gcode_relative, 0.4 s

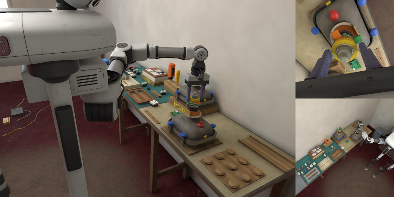R 753 132 1023, -1 -2 -100, -96 28 0, 59. Base. Camera 92 -627 1470, 41 80 -43, 89 -45 2

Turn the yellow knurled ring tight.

G91 G1 X0.3 Y-0.3 Z-0.3 A0.0 B0.0 C0.2 S39.1
